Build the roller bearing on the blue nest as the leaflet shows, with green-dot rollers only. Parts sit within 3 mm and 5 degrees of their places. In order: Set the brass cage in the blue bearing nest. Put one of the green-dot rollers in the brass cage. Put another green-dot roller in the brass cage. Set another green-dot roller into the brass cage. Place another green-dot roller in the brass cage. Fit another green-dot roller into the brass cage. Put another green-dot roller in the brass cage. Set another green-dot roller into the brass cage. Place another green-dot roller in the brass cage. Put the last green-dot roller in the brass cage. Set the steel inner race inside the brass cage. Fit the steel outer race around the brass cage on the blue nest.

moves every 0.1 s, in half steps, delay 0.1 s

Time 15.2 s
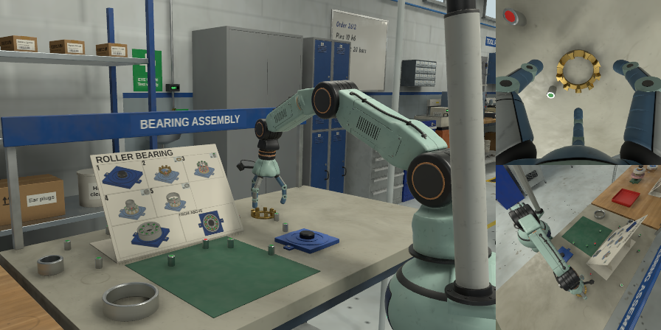C509 R512596638496600507548496588115t500434647i556533647m443533647e558508563

R500500502496500497500
R500502502
R498500502498500498500
R498498502496500498500
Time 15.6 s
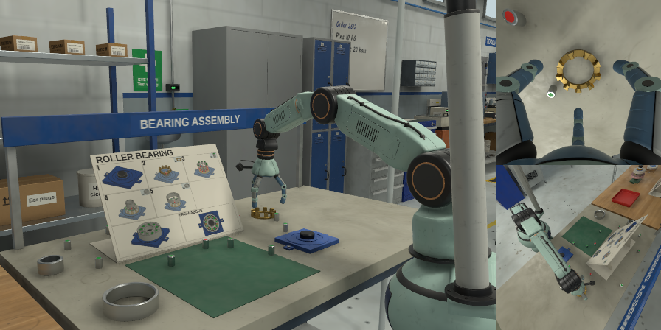C509 R512596638497600504549498587115t500434647i556533647m443533647e558511564

hold
R500500502498502498500
R500500500498502498500
R498502500498500498500
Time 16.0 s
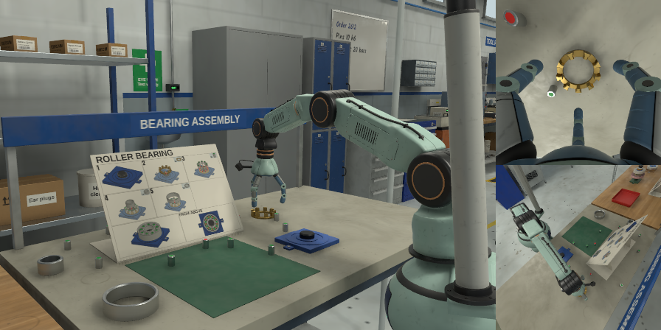C509 R512596638499600502549499587115t500434647i556533647m443533647e557514565

R498502500498500498500
R500500502498500498500
hold
R500500500
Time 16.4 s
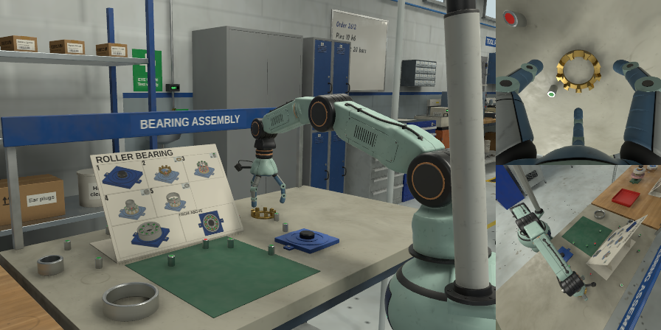C509 R512596638500600500549500587115t500434647i556533647m443533647e557517566

hold
hold
R500522500500502500500t500507500i496498500m505497500
R502542500t500513500i491495500m510494500
R500546500i491494500m510494500
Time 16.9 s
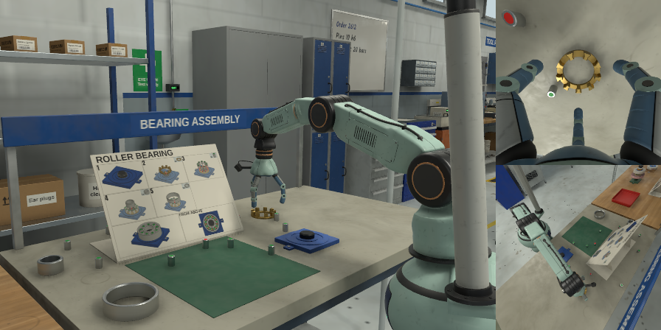C509 R512600638500600500550500587110t500437647i555532647m445532647e556519567

R500536500i491494500m510494500
R500522498t500503500i491495500m509495500
R500510500t500503500i496498500m504498500
Rt500505500i501500500m500500499
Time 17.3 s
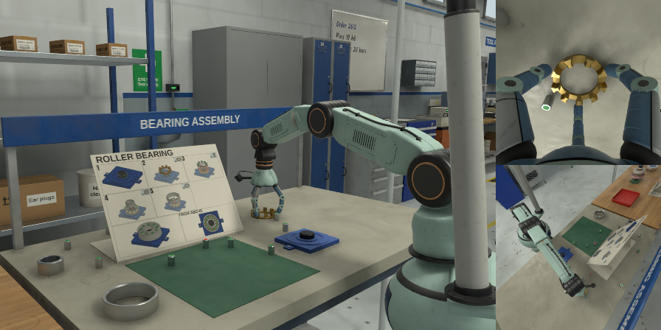C509 R512606638500600500550500587089t500447647i546526647m456525647e556521567

Rt500496500i498499500m502499500
Rt500501500i491495499m509495499
Rt500506499i484491498m516491498
Rt500511499i481489497m519489497
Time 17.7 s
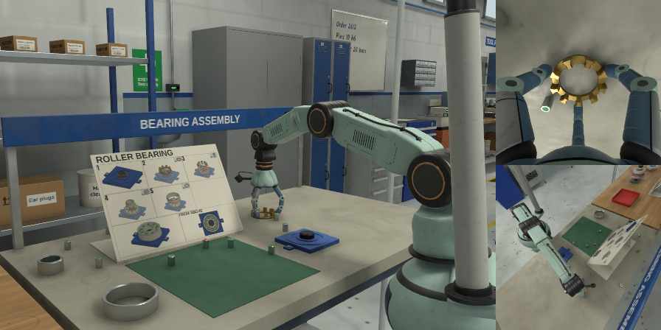C509 R512606638500600500550500587086t500447647i544525647m457524646e556521567

Ri482491497m518491497
hold
hold
R500486500
R500468498
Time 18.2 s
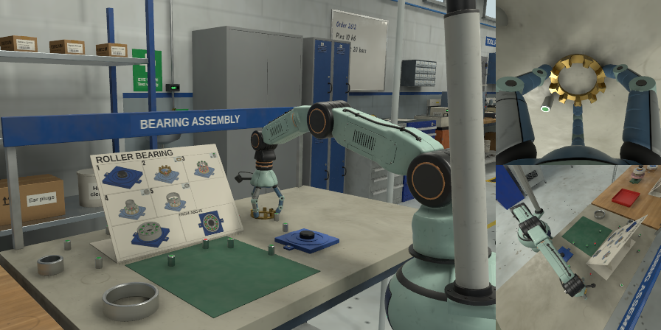C509 R512606638500600500550500587083t500448647i543523647m458523646e556521567

R503444492500498500500
R510430479500494500500
R521436453500492500500
R531452426500490500500
